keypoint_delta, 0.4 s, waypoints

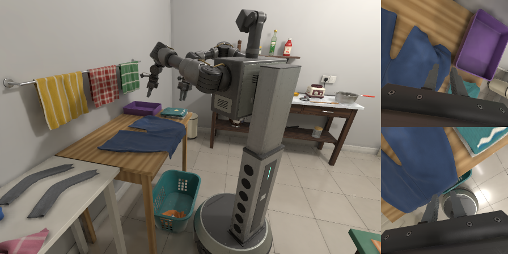R -49 387 1314, -20 98 -6, 60 17 78, 26. L -310 382 1389, -35 93 14, 6 -13 99, 26. Base. Camera 714, 1 42 91, 100 -2 0

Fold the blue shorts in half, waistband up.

R500598500 L500597500499499501499499501 B500500500
